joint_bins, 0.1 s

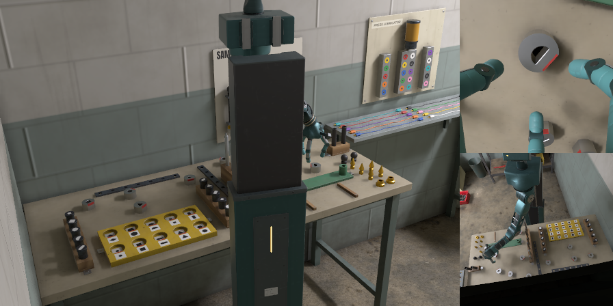R joints 39 28 68 -33 -75 -121, 429 -355 66, 0 1 -100, 8 100 1, 79, tips 0 -48 153, 41 24 153, -41 24 153. Torso joints 751. Base. Camera -1433 354 990, 89 -16 -42, -20 -98 -3

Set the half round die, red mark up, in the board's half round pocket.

128 128 128 128 128 128 137 128 128 128 128 128 128 128 128 128 128 128 128 128
